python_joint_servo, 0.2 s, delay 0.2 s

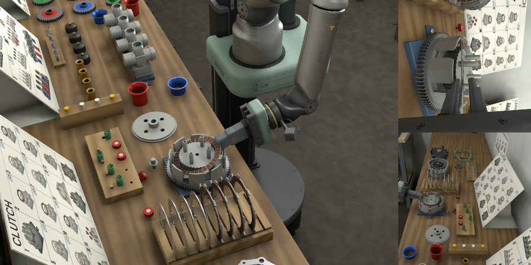R joints -11 39 -19 137 -91 63 85, 373 -251 80, 0 -97 -26, 0 -26 97, 12. Torso joints 484. Base. Camera 1284 -608 1024, -69 23 -68, 36 93 -5
arm.servo_j([-0.197, 0.687, -0.325, 2.385, -1.583, 1.103, 1.479])
arm.gripper.move(0.012)
torso.move(0.484)
base.move(0.000, 0.000, 0.000)

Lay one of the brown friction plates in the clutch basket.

arm.servo_j([-0.204, 0.681, -0.320, 2.388, -1.573, 1.107, 1.474])
arm.gripper.move(0.009)
